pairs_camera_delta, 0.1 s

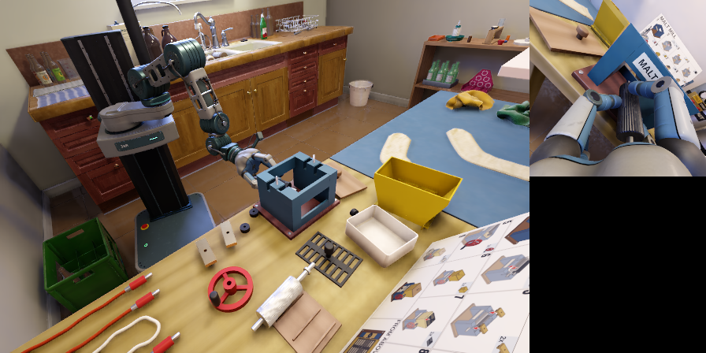R 38 15 782, 77 50 -39, -63 52 -58, 28, tips 0 -4 154, 37 0 157, 0 44 167, -94 0 157. Base. Camera 524, -10 -80 -60

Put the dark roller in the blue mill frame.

position x=-13 y=-8 z=+7 rotation rx=-0.9 ry=+0.4 rz=+0.5 grip=-15 thumb thumb_x=+0 thumb_y=+13 thumb_z=-9 index index_x=+0 index_y=+0 index_z=+0 middle middle_x=+0 middle_y=-21 middle_z=-4 | base forward=+0 left=+0 turn_left=+0.0
